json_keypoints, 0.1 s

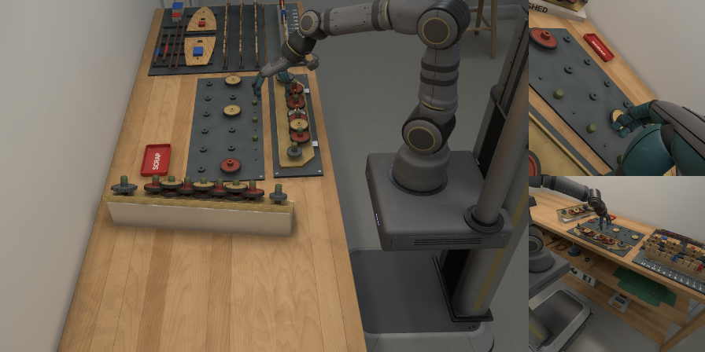R 428 -169 897, 1 -1 -100, 100 2 1, 59, tips 13 3 104, 20 75 105, 5 75 106. Base. Camera 427 983 1673, 2 -73 -68, -100 0 -4
{"arm": {"points": [427.3, -167.8, 1016.9, 388.5, -169.5, 896.6, 467.8, -168.0, 897.1], "thumb": [12.6, 3.2, 104.4], "index": [20.3, 75.0, 105.5], "middle": [5.3, 75.4, 105.6]}, "base": [0.0, 0.0, 0.000]}

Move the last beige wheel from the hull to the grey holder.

{"arm": {"points": [392.8, -116.5, 1015.2, 353.1, -117.6, 895.2, 432.7, -115.9, 895.2], "thumb": [12.6, 3.3, 104.4], "index": [20.3, 74.6, 105.4], "middle": [5.2, 75.0, 105.6]}, "base": [0.1, 0.1, 0.000]}
